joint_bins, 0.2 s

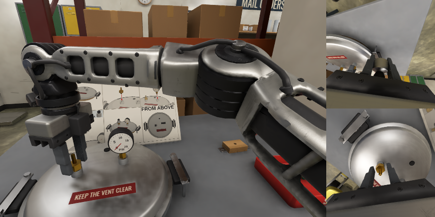R joints 115 -7 -100 60 -62 92 2, 455 84 102, -1 0 -100, 89 -46 0, 34. L joints -24 97 52 133 -76 78 -158, 360 265 120, 44 -24 -87, 48 88 0, 33. Torso joints 239. Base. Head -15 21. Camera 130 -25 333, 90 -25 -35, -27 -96 0

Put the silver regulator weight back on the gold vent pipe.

123 129 137 128 119 133 53 80 128 128 128 128 128 128 128 0 128 128 128 128 128 128
